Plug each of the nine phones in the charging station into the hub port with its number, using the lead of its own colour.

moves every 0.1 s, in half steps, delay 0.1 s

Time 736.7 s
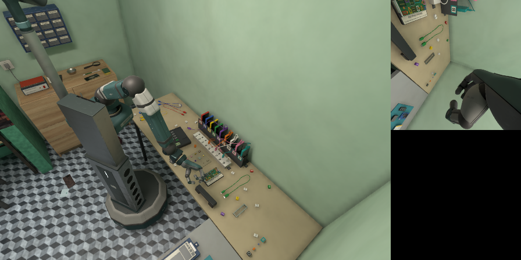C546 R505737382517548414598503521008t517531606i518564608m506544574e433631446

B524499424
B524499422
B523498422
B522498426
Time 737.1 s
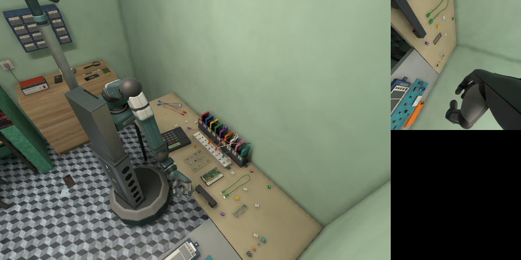C546 R486737363498548413600503499008t517531606i518564608m506544574e431631441

B520499433
B518499443
B515499451
R500500500 B512499463
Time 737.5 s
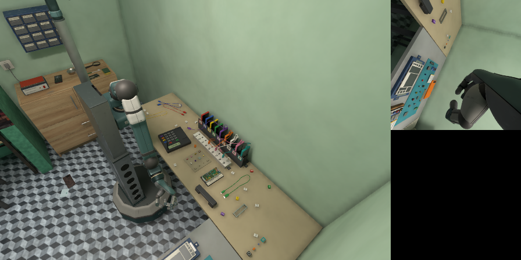C546 R466737350480548415598503479008t517531606i518564608m506544574e427631437

B508500476
R500500500 B503500490
R502500500
R500500500
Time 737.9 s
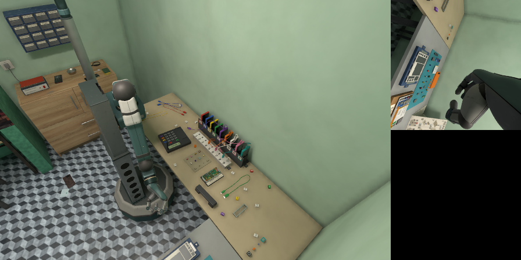C546 R457737346473548417596503471008t517531606i518564608m506544574e425631436

hold
hold
hold
hold
